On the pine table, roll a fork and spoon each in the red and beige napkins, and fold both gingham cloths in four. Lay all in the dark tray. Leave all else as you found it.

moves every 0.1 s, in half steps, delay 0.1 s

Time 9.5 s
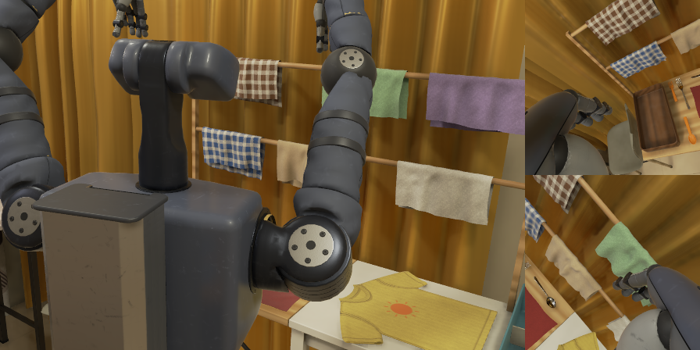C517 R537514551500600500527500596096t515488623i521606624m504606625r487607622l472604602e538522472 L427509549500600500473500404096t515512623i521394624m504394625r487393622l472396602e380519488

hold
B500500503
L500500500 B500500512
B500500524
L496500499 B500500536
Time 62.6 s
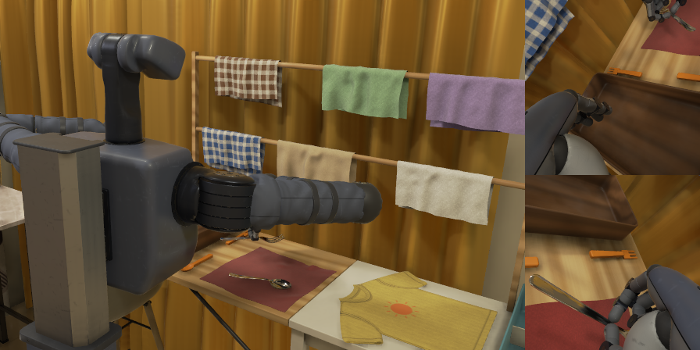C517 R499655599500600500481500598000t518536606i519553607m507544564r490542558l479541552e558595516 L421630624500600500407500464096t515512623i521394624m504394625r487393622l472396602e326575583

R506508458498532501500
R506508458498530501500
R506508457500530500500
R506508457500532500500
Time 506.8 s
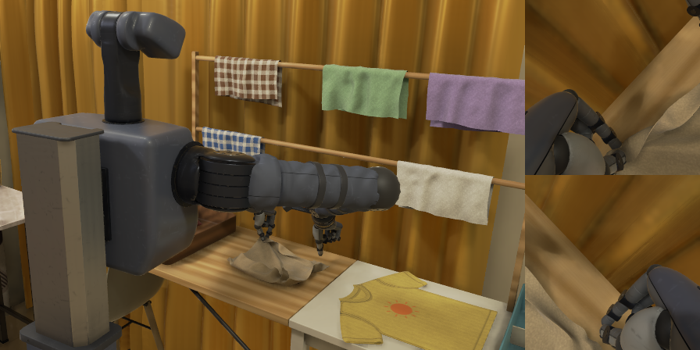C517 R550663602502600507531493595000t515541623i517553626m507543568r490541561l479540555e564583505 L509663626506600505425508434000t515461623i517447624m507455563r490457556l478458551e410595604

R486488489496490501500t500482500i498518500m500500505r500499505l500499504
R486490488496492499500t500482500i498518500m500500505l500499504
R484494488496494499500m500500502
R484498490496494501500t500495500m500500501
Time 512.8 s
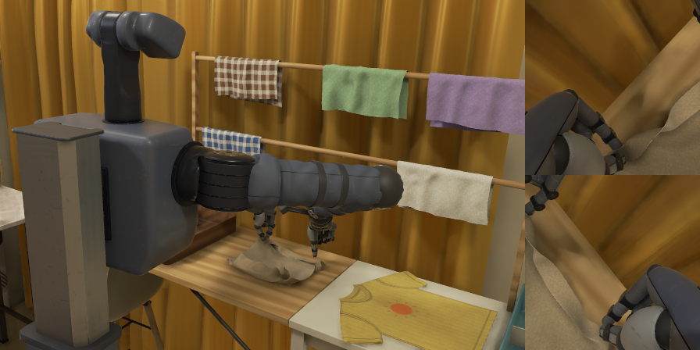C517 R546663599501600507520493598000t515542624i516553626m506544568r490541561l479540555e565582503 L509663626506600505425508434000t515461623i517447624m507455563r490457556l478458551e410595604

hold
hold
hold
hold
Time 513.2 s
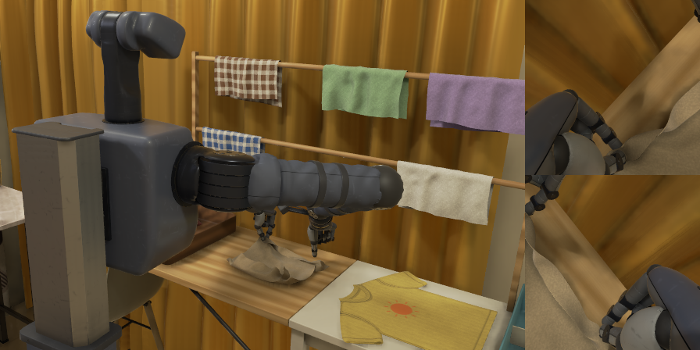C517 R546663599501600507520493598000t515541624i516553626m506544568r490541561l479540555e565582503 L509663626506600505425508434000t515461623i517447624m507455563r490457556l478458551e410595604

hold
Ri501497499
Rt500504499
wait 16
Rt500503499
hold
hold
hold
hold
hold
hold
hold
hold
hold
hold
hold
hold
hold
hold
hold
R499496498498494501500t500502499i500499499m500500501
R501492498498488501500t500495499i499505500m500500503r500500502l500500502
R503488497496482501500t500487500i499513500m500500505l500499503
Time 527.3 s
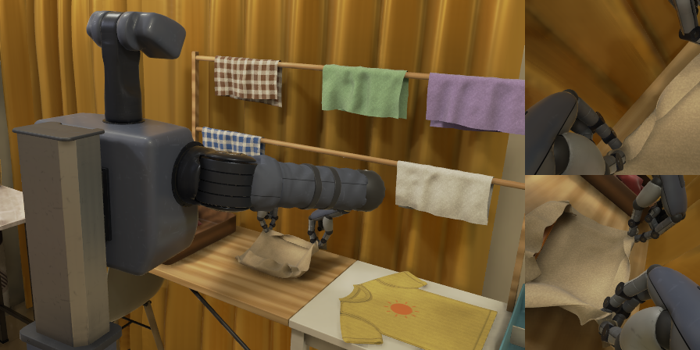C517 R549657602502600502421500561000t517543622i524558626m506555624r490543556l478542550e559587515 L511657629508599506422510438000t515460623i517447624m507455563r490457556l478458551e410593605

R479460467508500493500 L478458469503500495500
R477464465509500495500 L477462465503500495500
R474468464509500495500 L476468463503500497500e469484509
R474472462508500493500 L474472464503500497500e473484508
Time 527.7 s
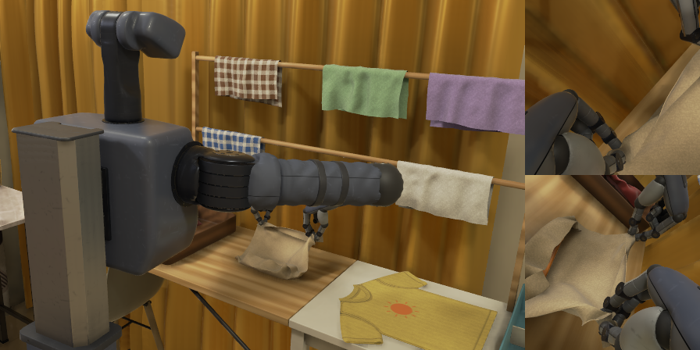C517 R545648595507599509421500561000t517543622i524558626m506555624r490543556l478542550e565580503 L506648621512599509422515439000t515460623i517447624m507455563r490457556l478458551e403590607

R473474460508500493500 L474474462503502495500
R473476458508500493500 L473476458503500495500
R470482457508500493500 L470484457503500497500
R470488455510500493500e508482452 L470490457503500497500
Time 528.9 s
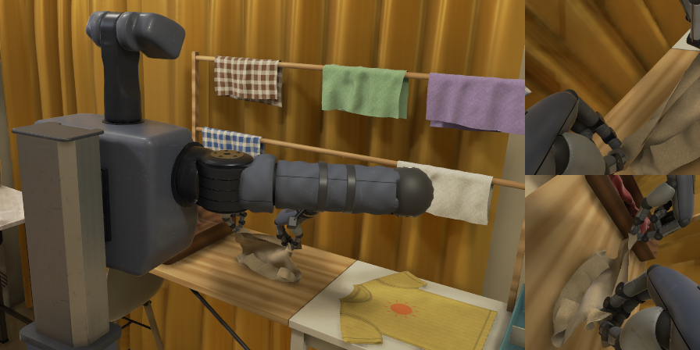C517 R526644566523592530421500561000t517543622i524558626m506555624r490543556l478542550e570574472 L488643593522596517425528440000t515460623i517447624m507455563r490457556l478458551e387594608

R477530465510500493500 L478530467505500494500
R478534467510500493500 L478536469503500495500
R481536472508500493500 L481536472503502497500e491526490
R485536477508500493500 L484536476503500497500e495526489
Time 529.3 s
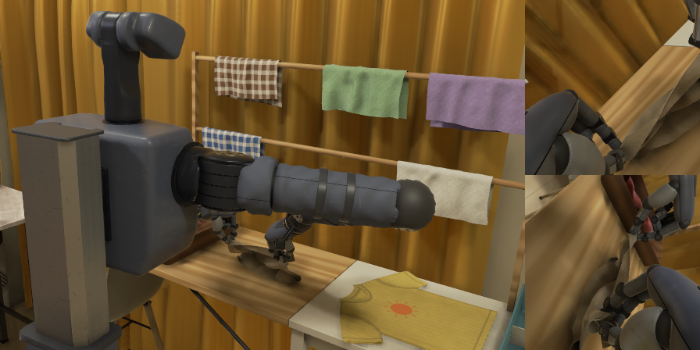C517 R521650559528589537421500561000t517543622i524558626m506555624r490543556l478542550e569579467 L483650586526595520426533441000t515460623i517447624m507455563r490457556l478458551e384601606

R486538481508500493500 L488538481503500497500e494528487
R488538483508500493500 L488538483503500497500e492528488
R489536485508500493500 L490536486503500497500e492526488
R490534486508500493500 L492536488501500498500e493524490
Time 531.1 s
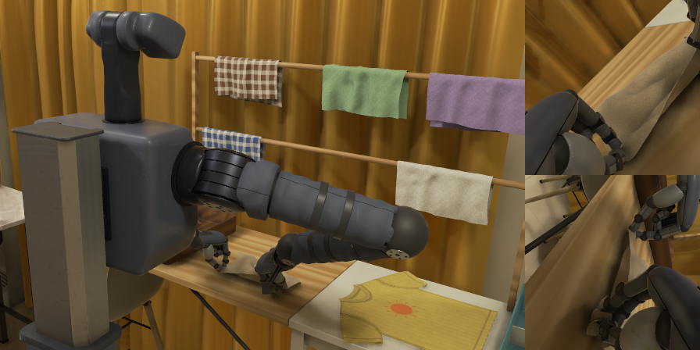C517 R517667553535582545421500562000t517543622i524558626m506555624r490543556l478542550e567591464 L478667579524595519425531441000t515460623i517447624m507455563r490457556l478458551e382612601

R503500497t498485502i499508500m501510501r500496507l501497506 L499498496494500508500t500511502i498488501m500503508r500501506l500502504
R505500494498500501500t498483502i500509500m501511501r500498508l501498507 L497498497494500508500t500513501i498487501m500501508r500501504l501502507
R505500494t499488502m500507501r500499505 L496498495494500508500t500509501
R503498495499500502500r500501503 L497498497495500506500i500497500m499499503r500500502e508488506
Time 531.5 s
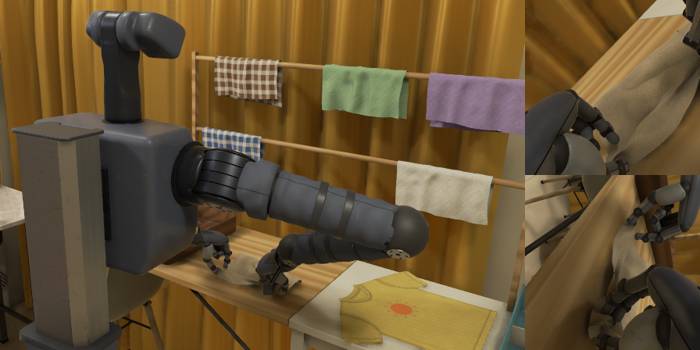C517 R518667552535582545421500561021t515529624i523565625m507565625r490540564l479539557e567590463 L477667578518597515424523440010t515471624i515435625m507457571r490459562l479461557e383611601

R502498493497500503500t500499500l500500502 L497498497495500506500m499500502
R504498493497500503500t500497500i500503500m500503500r500500501 L496498495494500508500t500504500i500497500r500500502l500500501
R503494491497502503500i500504500m500504500 L496496495494500508500i500496500m500500501r500500502
R503490491495504504500 L494490495495502506500
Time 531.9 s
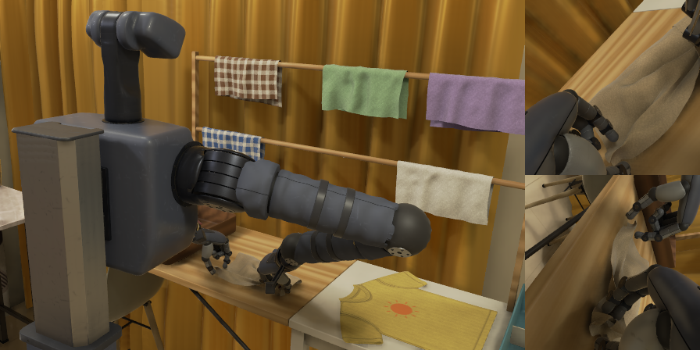C517 R518667551533584543421500562027t515526624i524568625m506568625r490540566l479539560e567589462 L476667577513599511423517439015t515474624i515432625m506457574r490459564l479461560e385609602

R501482489493506506500 L492486494495502506500r500501501
R501478489492510507500 L492482494495502506500r500501501
R505476490490512507500 L493480496495502506500
R508476491490512509500t501496500i500504500m500504500 L494482500496502507500t500504500i499496500
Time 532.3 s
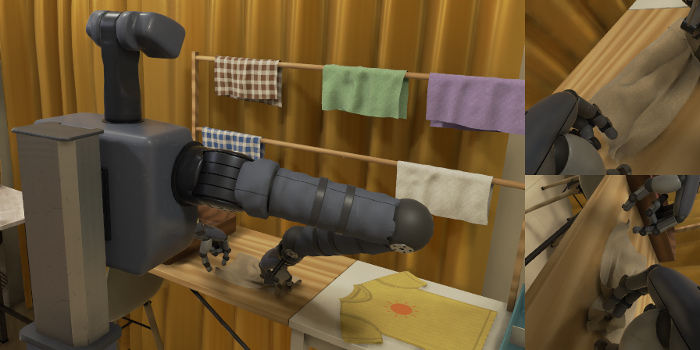C517 R519663548532588536425500566031t514524624i524570625m506570625r490540566l479539560e567586460 L475664576509599507421512440019t515476624i516430625m506456574r490460566l479461560e385606604

R511478497490514509500t501495500 L494482508495502506500
R516480499489518512500 L494480514495506506500
R524482503488524514500t500498500 L490480522497508505500i500499500
R529482506488528514500 L489480526497510505500
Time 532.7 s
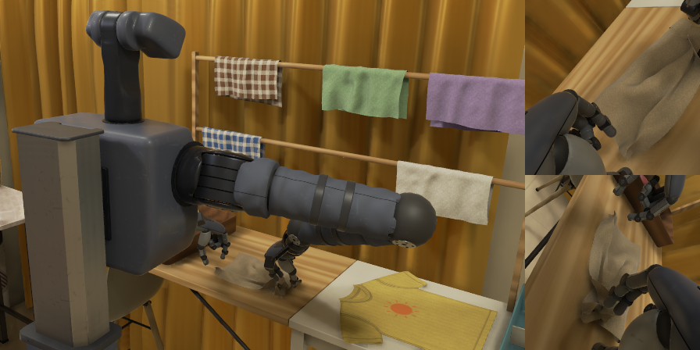C517 R522658547528593525434500575040t515520624i524574625m506574625r490540566l479539560e567582458 L473659578505600504419506442024t515480624i515426625m506456574r490460566l479461560e383602605

R531482507488530516500 L490480530497510505500e474460512
R533482507489530518500 L490480535497510503500e473460508
R532484509491528517500 L491482532497510503500
R528488508492524515500 L492484528497510503500
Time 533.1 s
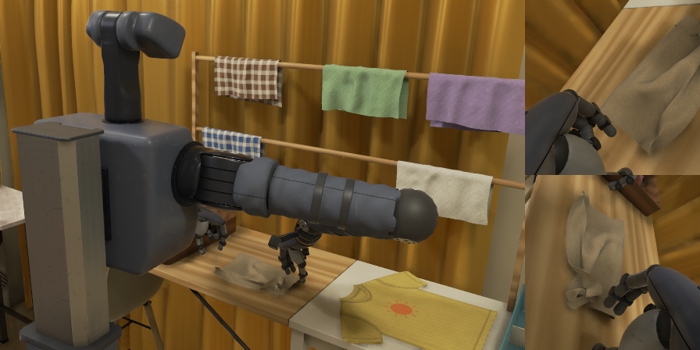C517 R529655548519598511453500588040t515519624i524574625m506574625r490540566l479539560e567580456 L470655585502600501414502448024t515480624i515426625m506456574r490460566l479461560e378594607

R522490504495518510500 L492490521499508502500
R513494502497512505500 L496492514
R507498502499506502500 L497496505
hold
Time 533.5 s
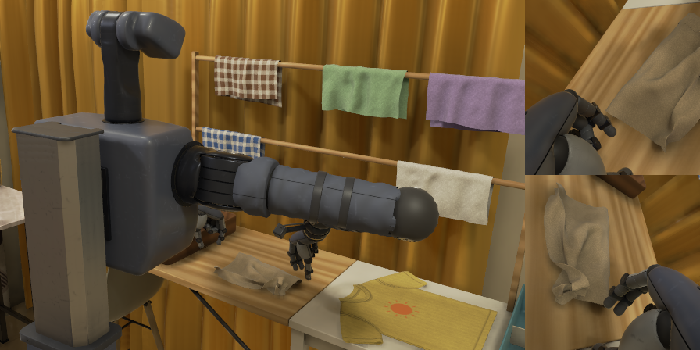C517 R532653549514599505464500593040t515519624i524574625m506574625r490540566l479539560e567579455 L469653589501600501412501452024t515480624i515426625m506456574r490460566l479461560e374589608

hold
L500500500
hold
Lt500504501i500495501m500500504
Lt500513502i501485502m499497521
Lt500524501i504476501m498475543
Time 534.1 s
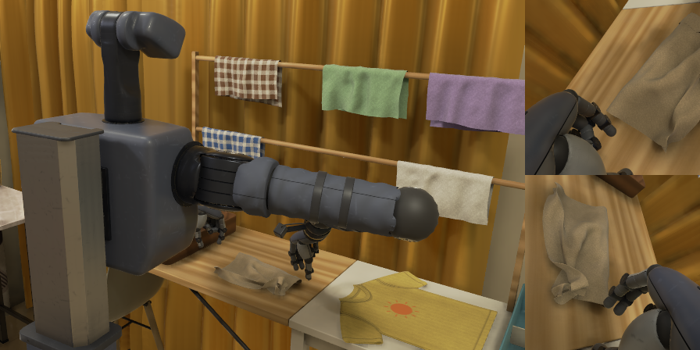C517 R533653549513599505464500593040t515519624i524574625m506574625r490540566l479539560e567579455 L469653589501600501412501452027t515482625i515423626m506457576r490460566l479461560e374589608

Lt500526499i505478499m498452545
Lt500520497i507484497m500442529
Li505491497m502463509
Lm502479501
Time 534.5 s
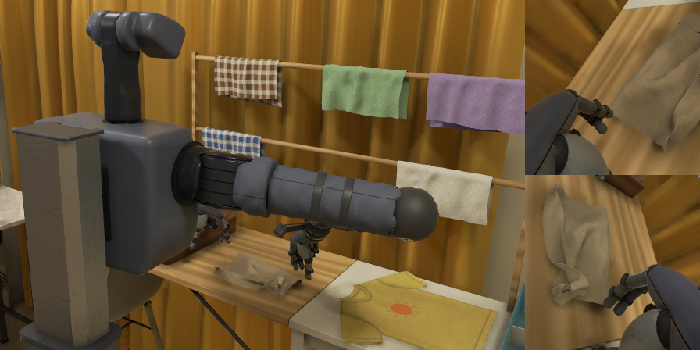C517 R533653549513599505464500593040t515519624i524574625m506574625r490540566l479539560e567579456 L469653589501600501412501452093t515510624i521398626m504406626r490460566l479461560e374589608

hold
R500498500 Lt500496501i501502500m500505500
R506496498 L508500500t500489502i501510500m500511500
R511494495499502502500 L520500496498496501500t500484501
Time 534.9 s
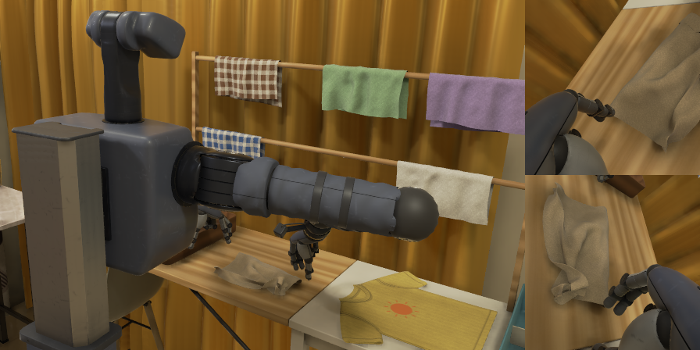C517 R533653549513599505464500593040t515519624i524574625m506574625r490540566l479539560e567579455 L469653589501600501412501452096t515510624i523401626m506399626r490460566l479461560e374589608

R520492492497506505500 L534500494498492501500m500511500
R526488490498508507500 L546500492501490502500t500492500i500505499m500504500
R532486488498510507500 L553500490501488502500i500504500m500505500e568506503
R536486487498510507500 L558500491500488500500t500498500i500499500m501500500
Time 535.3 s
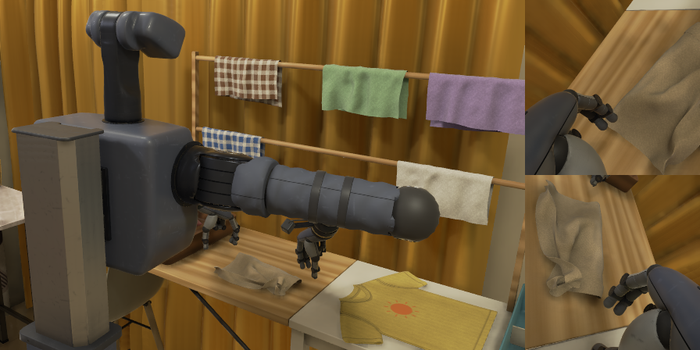C517 R537651547510599503468500595040t515519624i524574625m506574625r490540566l479539560e566577452 L478653587500600500415500447070t515495625i524410626m506410626r490460566l479461560e382591608

R535486485500510506500 L556500491502488499500t500494500i500499500m500503500l500500499
R531488486499510504500 L553500490502488499500t500499500i500502500l500500499
R531490486497508505500 L550504491500488500500t500498500
R532492488497508505500 L548510494499488498500t500502500i500502500l500500501
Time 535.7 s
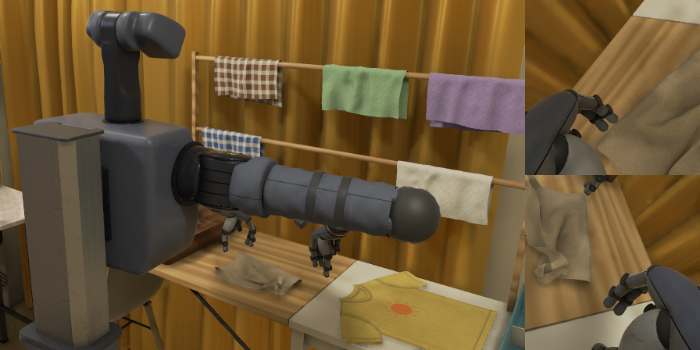C517 R545648544505600502476500597040t515519624i524574625m506574625r490540566l479539560e564576446 L490653585500600500421500439065t515492625i524411626m506412626r490460566l479461559e397593607

R534492488499508504500 L548516494499490498500l500500501e550510487
R533492486499508504500 L546520494500490500500
R531494486499508504500 L544522495502488499500
R528494487499508502500 L538522495502490499500
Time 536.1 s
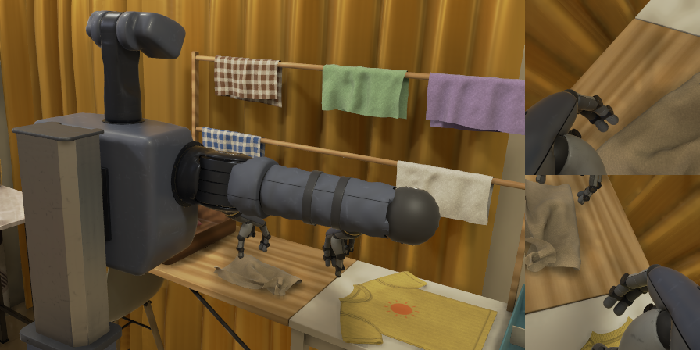C517 R552646541502600500482500598040t515519624i524574625m506574625r490540566l479539560e562575442 L501657584500600500426499433066t515493625i524412626m506413626r490460566l479461560e409596604

R522496491 L529516498500494500500
R513498496501502502500 L518510499500496500500
R506498498501502502500 L508506500
L502502499
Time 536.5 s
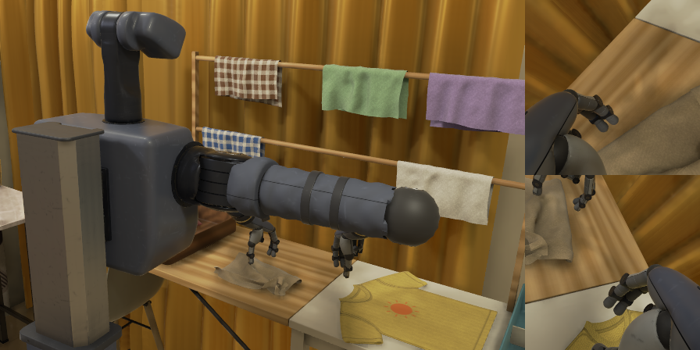C517 R556646539500600500485500599040t515519624i524574625m506574625r490540566l479539560e561574440 L506660583499600500429500429066t515493625i524412626m506413626r490460566l479461560e416599601

hold
hold
L500510500
L500520500
L500530500
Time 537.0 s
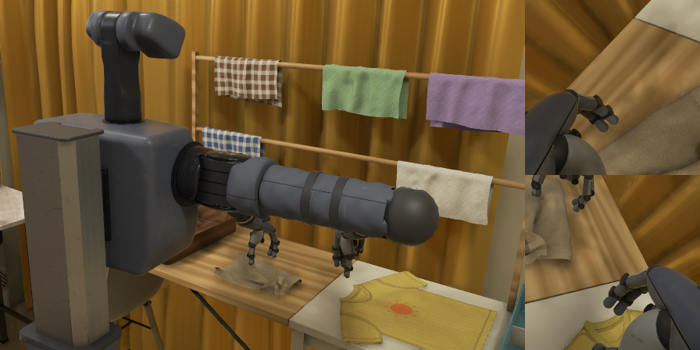C517 R556645539500600500486500599040t515519624i524574625m506574625r490540566l479539560e561574440 L506661583500600500429500429066t515493625i524412626m506413626r490460566l479461560e416600600

L498538501
L498534501e500514494
L500524500e503508495
L500512500e501504498
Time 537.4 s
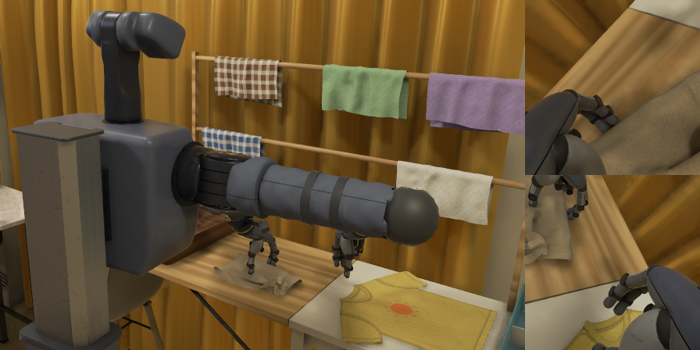C517 R556645539500600500486500599040t515519624i524574625m506574625r490540566l479539560e561574440 L506669584500600500429500429066t515493625i524412626m506413626r490460566l479461560e416604599

hold
Lm501500500
Lt500498500i500503500m501503500
Lt501494500m500504500l500500499
L499502498t501485499i499507500m500508499r500500497l501500497
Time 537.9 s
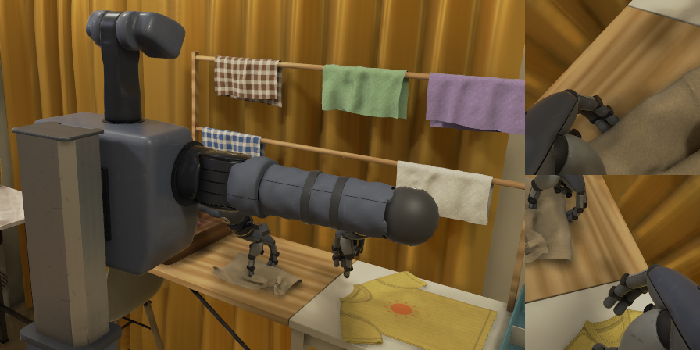C517 R556645539500600500486500599040t515519624i524574625m506574625r490540566l479539560e561574440 L507670584500600500429500429064t515493625i524414626m506413625r490460566l479461560e416604599

Lt501477497i499510499m500512498
Li499510499m500511498
R500500500 Lt501489498i500508499m500507499r500500498l500500498
Lt500500501i500503500m500501500r500500499l500500499
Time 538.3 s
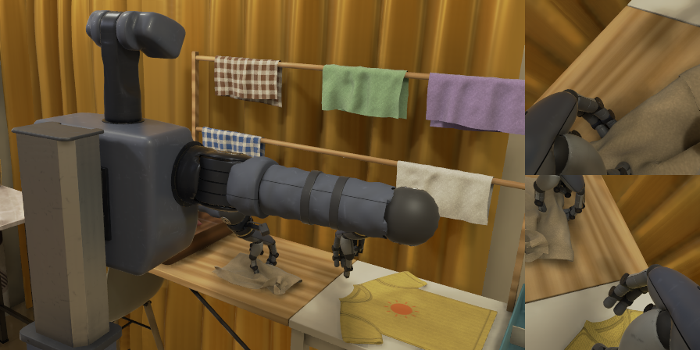C517 R556645539500600500486500599040t515519624i524574625m506574625r490540566l479539560e561574440 L507670584500600500429500429034t516473622i523423625m506425623r491460563l479461557e416604599

Lt499510502i501497501m500496502r499500502l500500501
Lt499515502i501494501m500493502l500500503
Lt499514501i501494501r500500502
Lt500512500i501494500m500496500r500500502
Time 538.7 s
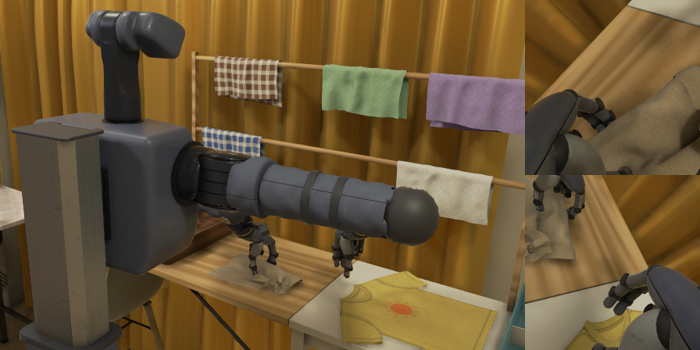C517 R556645539500600500486500599040t515519624i524574625m506574625r490540566l479539560e561574440 L507670583500600500429500429045t515481624i524422625m506421625r490460564l479461558e416604599

Lt500508500l500500501
Li500496500
Lt500498500i500499500
Lt501488500i499504500m500504500r500500499l500500499
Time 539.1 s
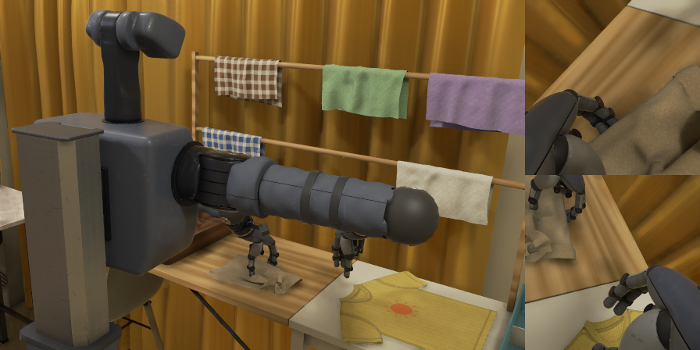C517 R556645539500600500486500599040t515519624i524574625m506574625r490540566l479539560e561574440 L507670583500600500429500429057t515491624i524419625m506419625r490460566l478461560e416604599

Lt501480498i499509499m500508499r500500497l501500497
Lt502476496i499512499m500511498
Lt501481496i499511499m500509498r500500497
Lt500492499r500500497l501499497
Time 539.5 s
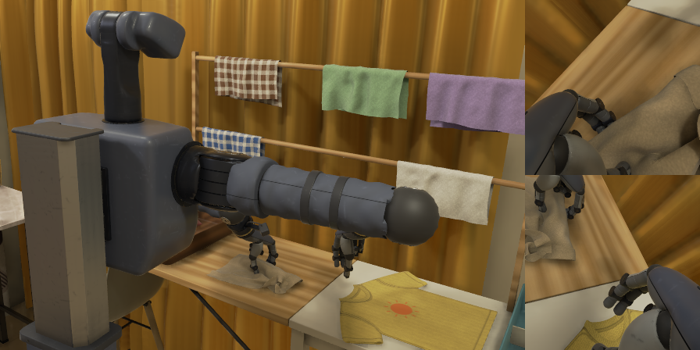C517 R556645539500600500486500599040t515519624i524574625m506574625r490540566l479539560e561574440 L507670584500600500429500429029t516471622i523427625m506427624r490460563l479461557e416604599

Lt500498500i500505500m500503500r500500498l500500498
Lt500503501i500501500m500500501r500500501l500500501
Lt499509501i501497500m500497501l500501504
Lt499510501i501496500m500496501
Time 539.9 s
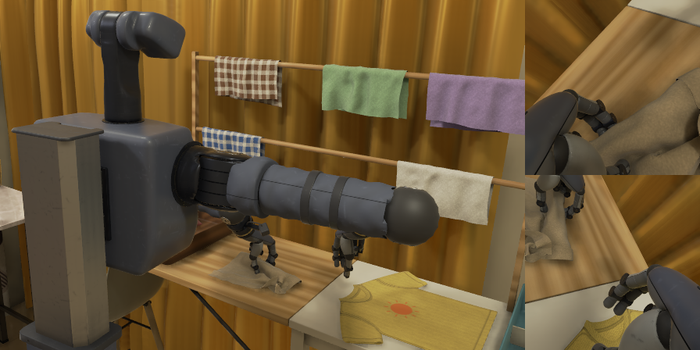C517 R556645539500600500486500599040t515519624i524574625m506574625r490540566l479539560e561574440 L507670584500600500429500429029t516472623i523429625m506429624r490460562l479461556e416604599

Lt499509501i501496501r500500502l500500502
Lt500506501i500496501r500500502l500500501
Lt500497500i500500501m500501500r500499502
Lt501487498i500504499m500505499r500499500l500499499
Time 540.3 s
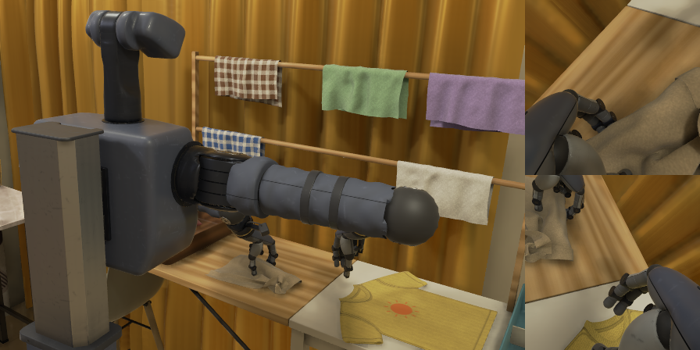C517 R556645539500600500486500599040t515519624i524574625m506574625r490540566l479539560e561574440 L506670583500600500429500429041t515482624i524426625m506425625r490460564l479461559e416604599

Lt502479496i499508499m500509498r500500497l501500497
Lt502480495i499510498m500509498r500500497l501499497
Lt501484496i499510498m500508498r500500497
Lt501486496m499508498r500500497l501499498
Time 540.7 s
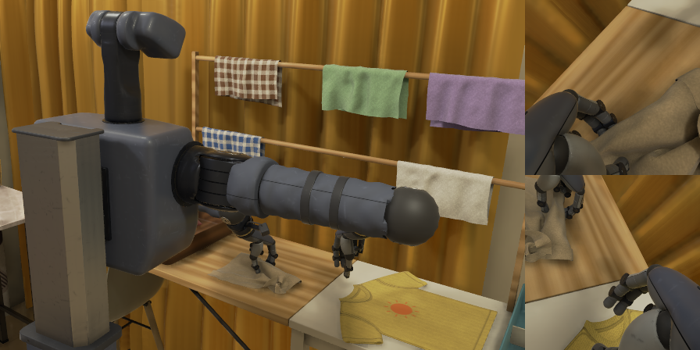C517 R556645539500600500486500599040t515519624i524574625m506574625r490540566l479539560e561574440 L507670583500600500429500429024t516468622i523430625m507430624r490460562l479461556e416604599

Lt501486496i499510498m499508498l500500498
Lt501485495m499509498r500500497l500500498
Li499510498r500499497l500500498
Lt501484495l500499498
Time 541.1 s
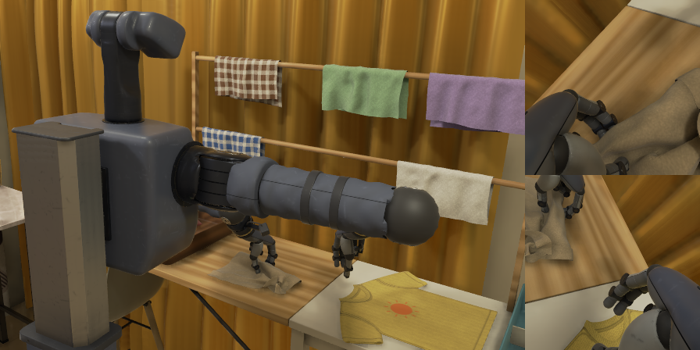C517 R556645539500600500486500599040t515519624i524574625m506574625r490540566l479539560e561574440 L507670583500600500429500429023t516468623i523431625m506431624r490460559l479460554e416604599

hold
Li499510498m500509497r499499498l500499498
hold
hold
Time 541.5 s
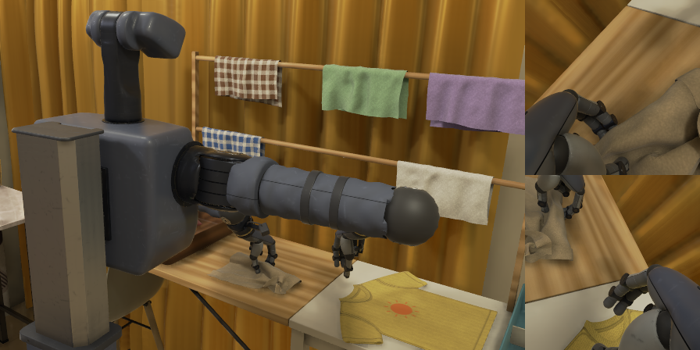C517 R556645539500600500486500599040t515519624i524574625m506574625r490540566l479539560e561574440 L507670583500600500429500429023t516469623i523431625m506431625r490459557l478459552e416604599

Lt501483495i499511498r500498499l500499499
hold
hold
hold
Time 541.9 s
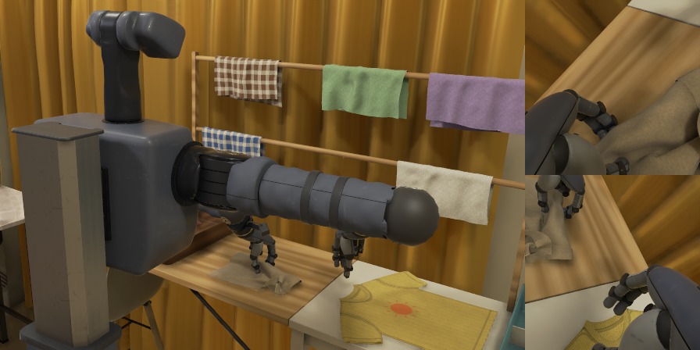C517 R556645539500600500486500599040t515519624i524574625m506574625r490540566l479539560e561574440 L507670583500600500429500429023t516469623i523431626m506431625r490457555l478458551e416604599

Lt501482494i499511497m500510497
hold
hold
hold
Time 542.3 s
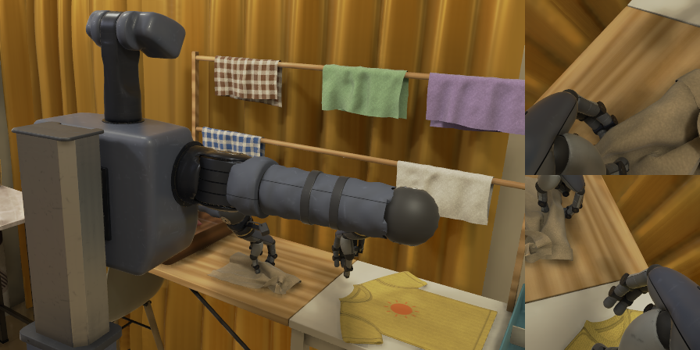C517 R556645539500600500486500599040t515519624i524574625m506574625r490540566l479539560e561574440 L507670583500600500429500429022t516469623i523432625m506432625r490457555l478458551e416604599

hold
hold
hold
L500500500
L500494500501500498500
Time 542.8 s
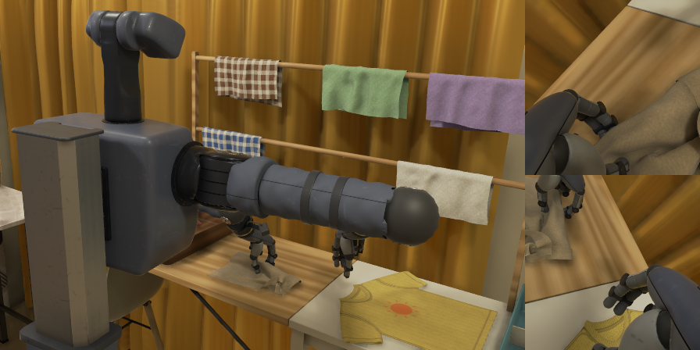C517 R556645539500600500486500599040t515519624i524574625m506574625r490540566l479539560e561574440 L507670583500600500429500429022t516469623i523432625m506432625r490457555l478458551e416604599

L501488502
L501484502501500498500
L501482504
L502482506503500497500
